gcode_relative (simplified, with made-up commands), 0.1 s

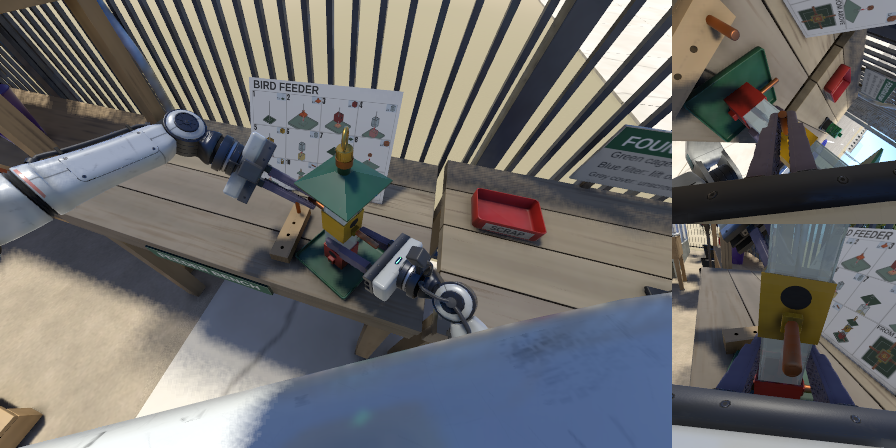R 427 -89 96, 79 56 -24, 57 -82 0, 52. L 494 -36 156, -24 -78 -59, 44 -62 64, 10. Base. Head -12 54. Camera 142 -15 540, 58 -13 -81, -21 -98 0

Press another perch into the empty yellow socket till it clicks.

T1 G91 G1 X0.0 Y0.0 Z0.0 A0.0 B0.0 C0.0 S44.7
T2 G91 G1 X-1.8 Y-1.6 Z-0.5 A0.0 B0.0 C0.0 S0.4
